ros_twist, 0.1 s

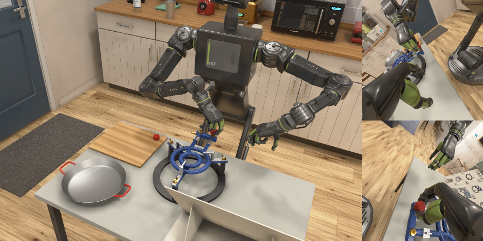R 369 75 146, 0 0 -100, 27 96 0, 21, tips 15 26 125, 24 63 126, 7 61 125, -10 43 56, -22 42 51. L 396 299 165, -4 -1 -100, -1 100 -1, 66, tips 15 -6 124, 23 -87 125, 6 -87 125, -10 -40 66, -22 -39 60. Base. Camera 1490 394 967, -76 -33 -56, -41 91 3

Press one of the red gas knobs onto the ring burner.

right_twist: {linear: {x: 0.000, y: 0.000, z: 0.000}, angular: {x: 0.00, y: 0.00, z: 0.00}}
right_gripper: {position: 0.006}
right_thumb: {thumb_x: 0.007, thumb_y: 0.014, thumb_z: 0.001}
right_index: {index_x: 0.000, index_y: 0.000, index_z: 0.000}
right_middle: {middle_x: 0.000, middle_y: 0.000, middle_z: 0.000}
right_ring: {ring_x: 0.000, ring_y: 0.000, ring_z: 0.000}
right_little: {little_x: 0.000, little_y: 0.000, little_z: 0.000}
left_twist: {linear: {x: 0.000, y: 0.000, z: 0.000}, angular: {x: 0.00, y: 0.00, z: 0.00}}
left_gripper: {position: 0.066}
left_thumb: {thumb_x: 0.000, thumb_y: 0.000, thumb_z: 0.000}
left_index: {index_x: 0.000, index_y: 0.000, index_z: 0.000}
left_middle: {middle_x: 0.000, middle_y: 0.000, middle_z: 0.000}
left_ring: {ring_x: 0.000, ring_y: 0.000, ring_z: 0.000}
left_little: {little_x: 0.000, little_y: 0.000, little_z: 0.000}
cmd_vel: {linear: {x: 0.000, y: 0.000}, angular: {z: 0.00}}
